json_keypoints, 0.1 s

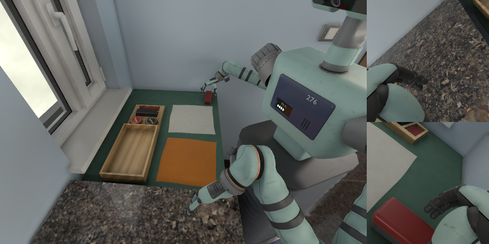R 83 -564 46, 9 15 -98, 86 -50 0, 60, tips 13 3 105, 18 75 105, 4 75 105. L 420 114 155, 0 0 -100, -100 0 0, 81, tips 13 10 103, 18 -89 104, 3 -90 105. Base. Camera 550 297 663, -24 -71 -66, -95 33 0
{"right": {"points": [72.1, -582.6, 164.3, 48.1, -544.3, 46.1, 117.1, -584.6, 46.1], "thumb": [12.9, 2.9, 104.5], "index": [17.6, 75.4, 105.4], "middle": [3.5, 75.4, 105.4]}, "left": {"points": [420.2, 113.9, 275.0, 369.6, 114.1, 155.1, 470.2, 114.0, 154.9], "thumb": [12.8, 10.3, 103.3], "index": [17.8, -89.0, 104.3], "middle": [3.4, -89.5, 105.2]}, "base": [0.0, 0.0, 0.000]}

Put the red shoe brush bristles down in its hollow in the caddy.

{"right": {"points": [71.9, -582.5, 152.6, 47.9, -544.4, 34.5, 116.7, -584.6, 34.4], "thumb": [12.1, 3.0, 104.5], "index": [17.6, 75.6, 105.4], "middle": [3.6, 75.0, 105.4]}, "left": {"points": [420.3, 113.9, 275.0, 369.8, 114.0, 155.0, 470.4, 114.0, 154.9]}, "base": [-0.1, 0.0, 0.000]}
